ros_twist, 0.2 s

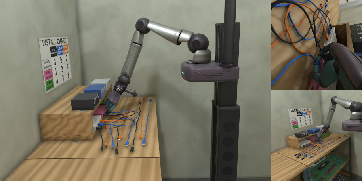R 596 1 35, 57 3 -82, -4 100 1, 3, tips 19 35 106, 18 60 108, 6 45 63, -10 43 56, -22 42 51. Base. Camera 341 1432 496, 5 -97 -22, -100 -4 -5

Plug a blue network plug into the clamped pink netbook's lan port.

twist: {linear: {x: 0.013, y: 0.002, z: 0.005}, angular: {x: 0.00, y: 0.00, z: 0.05}}
gripper: {position: 0.000}
thumb: {thumb_x: 0.000, thumb_y: 0.000, thumb_z: 0.000}
index: {index_x: 0.000, index_y: 0.000, index_z: 0.000}
middle: {middle_x: 0.000, middle_y: 0.000, middle_z: 0.000}
ring: {ring_x: 0.000, ring_y: 0.000, ring_z: 0.000}
little: {little_x: 0.000, little_y: 0.000, little_z: 0.000}
cmd_vel: {linear: {x: 0.000, y: 0.000}, angular: {z: 0.00}}
